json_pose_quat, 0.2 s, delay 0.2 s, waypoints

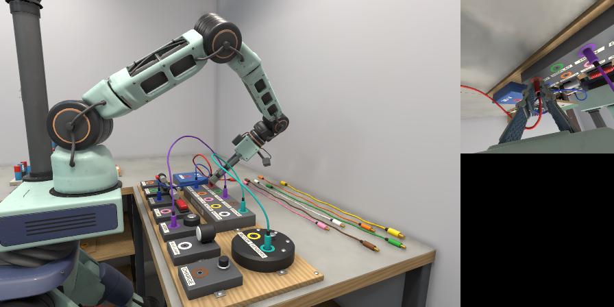R 410 163 65, -61 35 -71, -49 -87 0, 13. Base. Camera 86 -690 309, 40 90 -17, 92 -40 1
{"arm": {"position": [0.410, 0.163, 0.065], "rotation": [0.098, -0.894, 0.235, 0.368], "gripper": 0.013}, "base": [0.000, 0.000, 0.000]}

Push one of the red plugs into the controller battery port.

{"arm": {"position": [0.410, 0.163, 0.051], "rotation": [0.097, -0.896, 0.236, 0.365], "gripper": 0.000}, "base": [0.000, 0.000, 0.001]}
